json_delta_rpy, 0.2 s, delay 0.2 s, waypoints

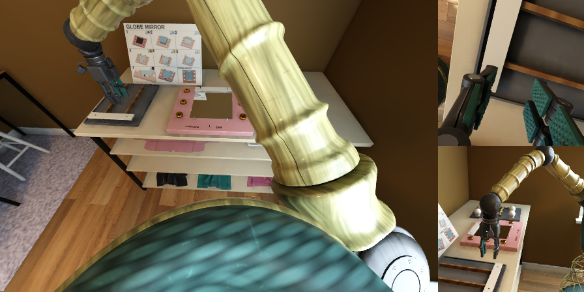R 820 198 115, 0 0 -100, 92 -39 0, 45. Base. Head -19 52. Camera 121 -24 522, 58 -20 -79, -33 -95 0

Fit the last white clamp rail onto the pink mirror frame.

{"arm": {"position": {"x": -3.0, "y": 48.6, "z": 0.2}, "rotation": {"roll": 0.3, "pitch": -0.3, "yaw": 0.8}}, "head": {"pan": 0.1, "tilt": 0.0}}
